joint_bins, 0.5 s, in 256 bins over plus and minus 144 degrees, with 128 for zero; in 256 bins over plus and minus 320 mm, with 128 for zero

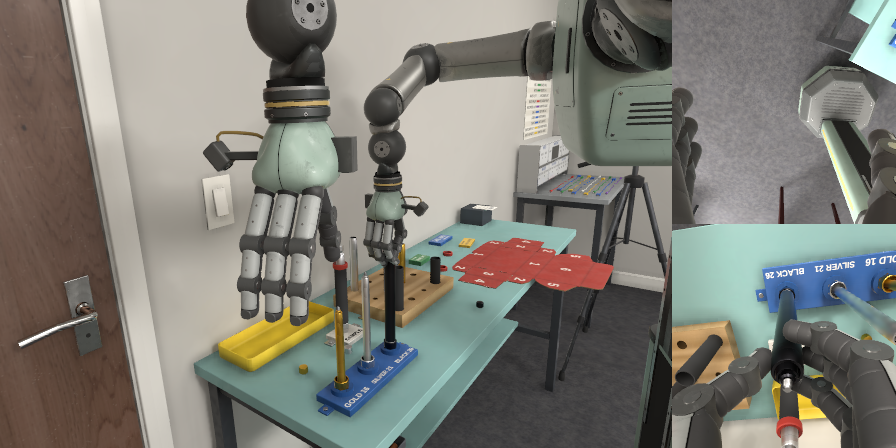R joints 92 24 -111 111 -71 -5 109, 436 -90 209, -1 -1 -100, 39 92 -1, 18, tips 0 -16 145, 23 9 144, 0 20 148, -23 9 145. L joints 146 73 -143 121 -84 12 -138, 407 420 368, 0 0 -100, 0 -100 0, 126, tips 0 76 145, 23 -74 147, 0 -74 147, -23 -74 147. Torso joints 936. Base. Camera 241 795 524, 32 -91 -26, -95 -32 -4

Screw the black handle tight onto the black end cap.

128 128 129 128 128 128 171 6 128 131 127 128 127 128 128 127 128 128 127 128 128 128 128 128 128 128 128 255 128 128 128 128 128 128 128 128 128 128 128 128 128 128 128 128
